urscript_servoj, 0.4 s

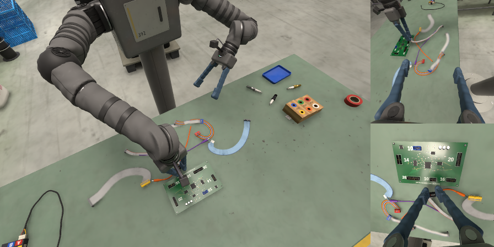R joints 101 23 -127 62 -80 77 -1, 666 -204 52, 0 9 -100, 14 -99 -9, 16. L joints 40 45 -38 125 -121 80 -62, 464 54 153, 19 -76 -63, -96 1 -29, 124. Camera 898 -252 692, -51 22 -83, 51 85 -9
servoj([1.7696, 0.4022, -2.2177, 1.0886, -1.4001, 1.3377, -0.0235]) # right
rq_move(222) # right
servoj([0.6939, 0.7771, -0.6637, 2.1745, -2.1189, 1.4015, -1.0828]) # left
rq_move(0) # left

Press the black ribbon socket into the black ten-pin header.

servoj([1.7275, 0.3061, -2.2174, 0.9523, -1.4674, 1.4645, 0.0174]) # right
rq_move(233) # right
servoj([0.6927, 0.7772, -0.6626, 2.1742, -2.1172, 1.4004, -1.0840]) # left
